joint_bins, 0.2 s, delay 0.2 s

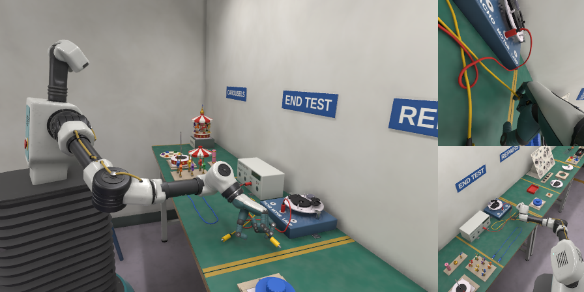R joints 6 69 82 22 -68 33, 402 -741 825, -29 -42 -86, 78 -62 4, 32, tips 15 15 108, 15 80 110, 6 43 75, -10 40 66, -21 39 59. Torso joints 225. Base. Camera -118 -1174 1281, 63 74 -25, 77 -64 3

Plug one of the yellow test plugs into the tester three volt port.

142 122 130 126 112 133 86 128 128 128 128 128 128 128 128 128 128 128 128 128 128 128 128 128 128 128
